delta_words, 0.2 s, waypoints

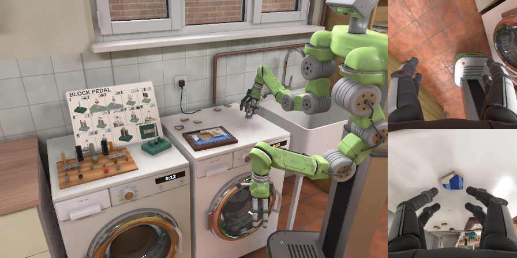R 321 707 1722, -36 92 -14, 36 0 -93, 54, tips 18 -35 147, 18 35 147, -18 34 146, -18 -34 146. L 237 792 911, 0 100 0, 5 0 100, 126, tips 18 74 147, 18 -74 147, -18 -74 147, -18 74 147. Base. Camera 1603, 0 43 90, 100 1 0

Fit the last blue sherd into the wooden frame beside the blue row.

R down 15 tipaway 0 open 1t500501500i500500500m500499499r500501499 L right 0 tipaway 0 B500500500
